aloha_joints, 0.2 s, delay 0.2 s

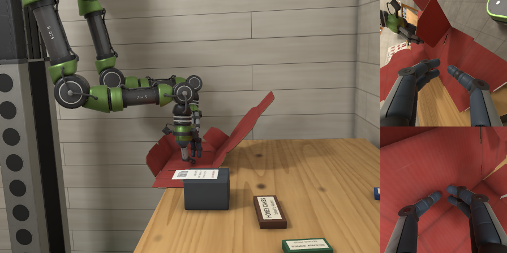R joints -16 5 86 -6 -96 -55, 499 -51 805, 18 50 -85, 28 80 53, 11, tips 0 -14 145, 12 14 146, -12 14 146. L joints 20 3 86 17 -98 -93, 470 205 836, 14 -83 -53, -25 49 -83, 13, tips 0 15 145, 12 -15 147, -12 -15 146. Torso joints 687. Base. Camera 673 -1435 1187, -13 97 -19, 99 12 -4
[0.342, 0.054, 1.502, 0.292, -1.710, -1.617, 0.10, 0.000, 0.015, 0.145, 0.012, -0.015, 0.147, -0.012, -0.015, 0.146, -0.277, 0.093, 1.505, -0.112, -1.675, -0.961, 0.09, 0.000, -0.014, 0.145, 0.012, 0.014, 0.146, -0.012, 0.014, 0.146, 0.687, 0.000, 0.000, 0.000]

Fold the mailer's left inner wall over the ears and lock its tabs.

[0.717, -0.165, 1.617, 0.424, -1.581, -1.835, 0.11, 0.000, 0.016, 0.145, 0.012, -0.015, 0.147, -0.012, -0.015, 0.146, -0.278, 0.094, 1.473, -0.115, -1.648, -0.955, 0.31, 0.000, -0.042, 0.150, 0.012, 0.014, 0.147, -0.012, 0.014, 0.147, 0.686, 0.000, 0.000, 0.000]
